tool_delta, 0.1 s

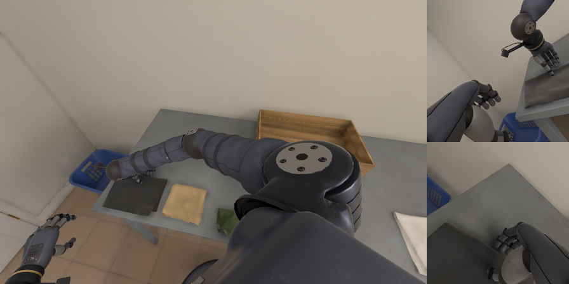R -332 698 406, -1 100 -8, 16 8 98, 35, tips 15 22 124, 21 72 125, 4 72 125, -13 72 122, -28 74 109. L -475 612 155, -12 83 55, 18 56 -81, 54, tips 15 -12 124, 21 -81 125, 4 -82 125, -12 -82 122, -28 -84 110. Base. Head -50 48. Camera 715, 0 74 67, 100 0 0

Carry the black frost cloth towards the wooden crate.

R500497499502500500492t500503500i500497500m500496500r500497500l500497500 L500500500500500500499t500499500i500501500m500500500r500500500l500501500 B500500500
